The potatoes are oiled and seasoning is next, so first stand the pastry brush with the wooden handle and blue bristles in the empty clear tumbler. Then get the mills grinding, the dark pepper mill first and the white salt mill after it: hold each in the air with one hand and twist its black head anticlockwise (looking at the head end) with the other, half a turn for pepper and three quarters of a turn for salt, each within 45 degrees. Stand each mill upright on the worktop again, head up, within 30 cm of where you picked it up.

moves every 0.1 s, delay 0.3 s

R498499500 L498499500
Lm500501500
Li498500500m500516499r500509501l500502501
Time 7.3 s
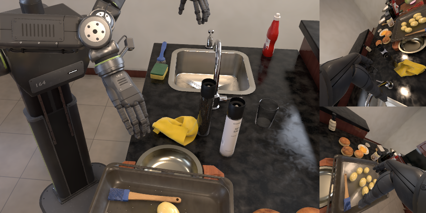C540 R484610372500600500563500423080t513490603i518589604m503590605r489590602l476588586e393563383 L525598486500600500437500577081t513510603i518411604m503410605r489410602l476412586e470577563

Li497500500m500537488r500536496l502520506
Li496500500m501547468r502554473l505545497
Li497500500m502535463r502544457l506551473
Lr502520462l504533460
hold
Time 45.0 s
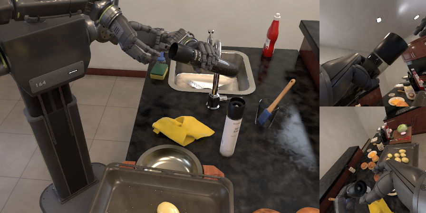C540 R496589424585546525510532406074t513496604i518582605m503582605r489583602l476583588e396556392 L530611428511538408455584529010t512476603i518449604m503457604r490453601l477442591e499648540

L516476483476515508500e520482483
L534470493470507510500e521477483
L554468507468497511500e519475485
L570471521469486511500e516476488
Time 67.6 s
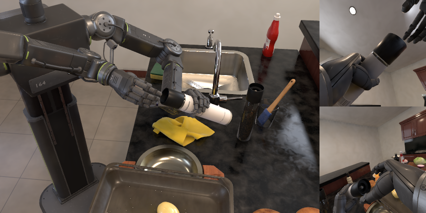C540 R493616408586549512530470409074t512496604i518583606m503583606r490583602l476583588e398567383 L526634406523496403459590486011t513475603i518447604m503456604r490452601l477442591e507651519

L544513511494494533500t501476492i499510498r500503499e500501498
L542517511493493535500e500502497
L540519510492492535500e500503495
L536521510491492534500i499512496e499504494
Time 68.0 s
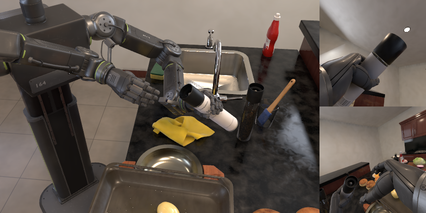C540 R493615407586549512530470409074t512496604i518583606m503583606r490583602l476583588e398566383 L541638409529497404433571478011t513475603i518447604m503456604r490452601l477442591e506652519

L533523509492493533500
L527526508493494528500
L521528507495495522500
L512528505497496514500
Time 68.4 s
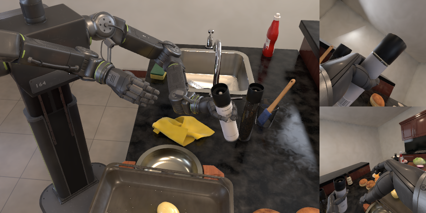C540 R493615407586549512530470409074t512496604i518583606m503583606r490583602l476583588e397566383 L555646412537501407412533465011t513475603i517447604m503456604r490452601l477442591e506653518

L505526503499498507500
L500521501500499503500
L498515500
L498509500
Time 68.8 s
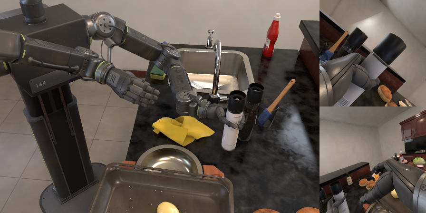C540 R493615407586549512530470409074t512496604i518583606m503583606r490583602l476583588e398566383 L562657414541505409409513460011t513475603i517448603m503456604r490452601l477442591e505656517

L498504501
L498501501
hold
hold
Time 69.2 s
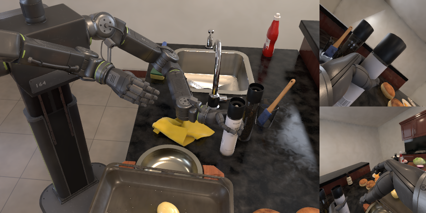C540 R493615407586549512530470409074t512496604i518583606m503583606r490583602l476583588e398566383 L562661414541505409409512460011t513475603i517448603m503456604r490452601l477442591e504658516

hold
hold
L499499500
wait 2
Li500510498l500502500
L498498500
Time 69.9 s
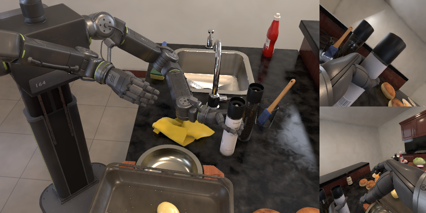C540 R493615407586549512530470409074t512496604i518583606m503583606r490583602l476583588e398566383 L562661414541505409409512460010t513475603i517447604m503456604r490452601l477442591e504658516

hold
hold
Li500512496
hold
hold
Li500510498
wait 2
L498499500t500486496i500506498m500503498r500502499l500501500
L498500501500500500500t500499500i500501500m500501500r500501500l500501500
L498501501t500501500i500500499m500499500r500499500l500499500
Lt500501500i500499500m500498500r500498500l500498500
Lt500500499i500499500m500498500r500497500l500497500
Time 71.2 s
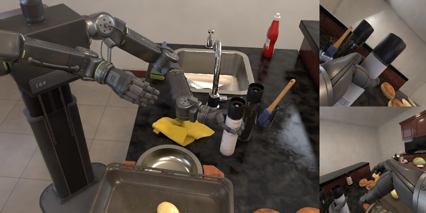C540 R493615407586549512530470409074t512496604i518583606m503583606r490583602l476583588e398566383 L562661414541505409409512460012t513475603i518446604m503456604r490452601l477442592e504658516

Lt499501500i500498500m500497500r500497500l500497500
Lt499508501i500491501m500488501r500488501l500493500
Lt499516501i500482501m500480501r500482501l500488500
Lt500519501i500476500m500477501r500484501l500487500
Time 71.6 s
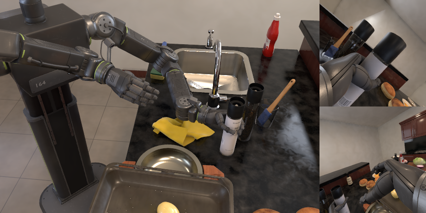C540 R493615408586549512530470409074t512496604i518583606m503583606r490583602l476583588e398566383 L562661414541505409409511460017t514478603i518444604m503453604r490449601l477439592e503658516

Lt500519500i500481500m500477500r500483501l500487498
Lt500517500i500487500m500479500r500481500l500488496
Lt500513499m500482500r500481499l500489495
Li500495499
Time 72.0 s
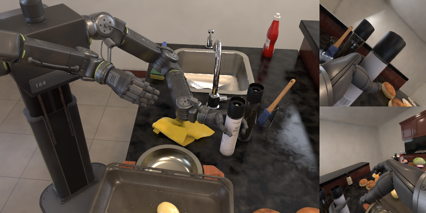C540 R493615407586549512530470409074t512496604i518583606m503583606r490583602l476583588e398566383 L562662414541505409409511460055t513495604i518423605m503431606r490432602l477425592e503658516

hold
Lr500498500l500498499
hold
hold
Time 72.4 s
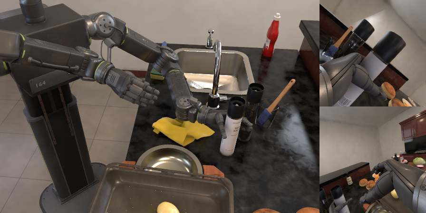C540 R493615407586549512530470409074t512496604i518583606m503583606r490583602l476583588e398566383 L562662414541505409409511460081t513510603i518412604m503410606r489411602l477413586e503658516

hold
hold
hold
L498499501
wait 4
L498499501
L497498503
L496498506
L493497513
L488495524
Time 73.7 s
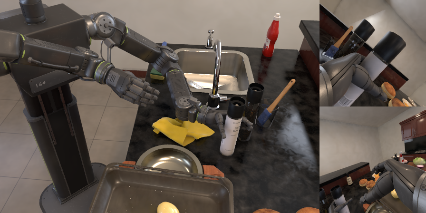C540 R493615407586549512530470409074t512496604i518583606m503583606r490583602l476583588e398566383 L561662415541505409409511460081t513510603i518411604m503410606r489410602l477412586e503658517

L484494533
L481493539
L481489540
L481483539
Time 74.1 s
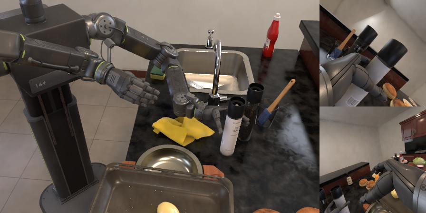C540 R493615407586549512530470409074t512496604i518583606m503583606r490583602l476583588e398566383 L558660422541505409409511460081t513510603i518411604m503410606r489410602l477412586e503654525

L483476535
L484470531
L486469525
L489474517
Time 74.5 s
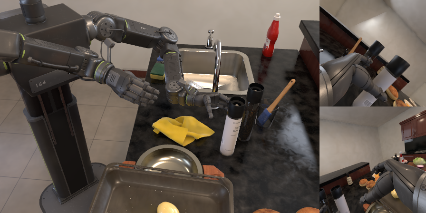C540 R493615408586549512530470409074t512496604i518583606m503583606r490583602l476583588e398566383 L552655437541506409409511460081t513510603i518411604m503410606r489410602l477412586e504641538

L493482510
L496490505
hold
hold
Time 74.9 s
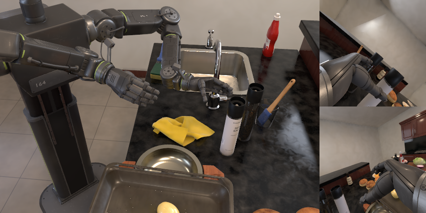C540 R493615407586549512530470409074t512496604i518583606m503583606r490583602l476583588e397566383 L548646444541506409409511460081t513510603i518411604m503410606r489410602l477412586e506624543

hold
hold
hold
hold
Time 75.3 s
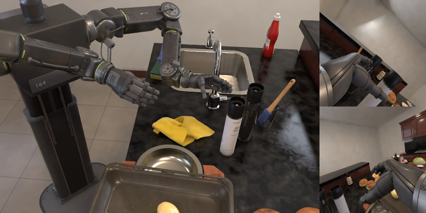C540 R493615407586549512530470409074t512496604i518583606m503583606r490583602l476583588e398566383 L548645444541505409409511460081t513510603i518411604m503410606r489410602l477412586e506622543

hold
hold
hold
hold
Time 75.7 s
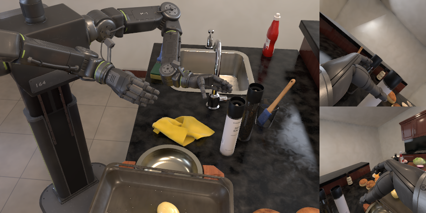C540 R493615407586549512530470409074t512496604i518583606m503583606r490583602l476583588e398566383 L548645444541505409409511460081t513510603i518411604m503410606r489410602l477412586e506622543

hold
hold
hold
hold
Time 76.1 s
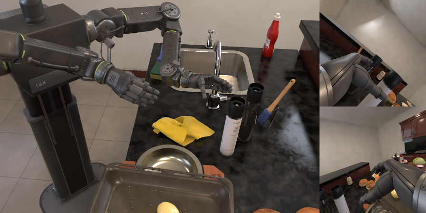C540 R493615407586549512530470409074t512496604i518583606m503583606r490583602l476583588e398566383 L548645444541505409409511460081t513510603i518411604m503410606r489410602l477412586e506622543

done
